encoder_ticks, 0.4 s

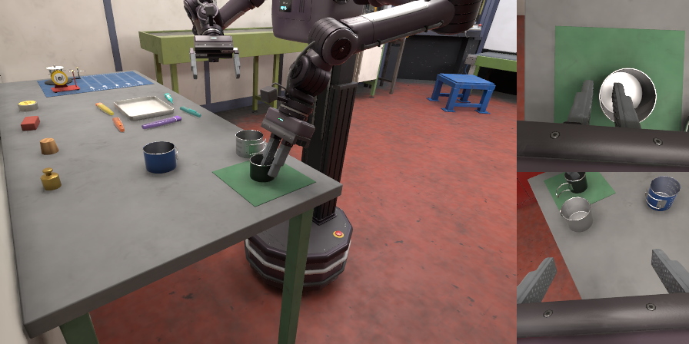R joints 40 35 -46 119 -61 -26 -108, 456 50 163, 32 70 -64, 91 -42 0, 110. L joints 50 75 -65 98 -52 -17 -80, 532 398 34, 42 -2 -91, -6 -100 0, 22. Torso joints 760. Camera 925 869 364, -53 -69 -48, -80 60 3
2504,2447,1520,3400,1358,1756,816,110,2618,2901,1310,3162,1454,1850,1135,22,760

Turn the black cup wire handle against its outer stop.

2504,2448,1520,3400,1358,1756,816,110,2621,2907,1312,3171,1448,1850,1141,26,760
